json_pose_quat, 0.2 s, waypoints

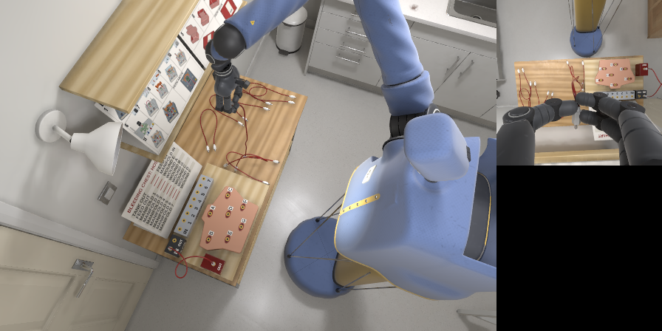R 684 -153 1423, -15 1 -99, 11 99 -1, 0, tips 0 -14 159, 15 4 161, -15 11 161. Base. Camera 389 439 2438, 14 -35 -93, -93 -37 0
{"arm": {"position": [0.684, -0.153, 1.423], "rotation": [0.074, -0.056, -0.996, 0.000], "gripper": 0.000, "thumb": [0.000, -0.014, 0.159], "index": [0.015, 0.004, 0.161], "middle": [-0.015, 0.011, 0.161]}, "base": [0.000, 0.000, 0.000]}

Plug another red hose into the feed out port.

{"arm": {"position": [0.688, -0.158, 1.423], "thumb": [0.000, -0.001, 0.151], "index": [0.015, -0.006, 0.155], "middle": [-0.015, 0.000, 0.155]}}
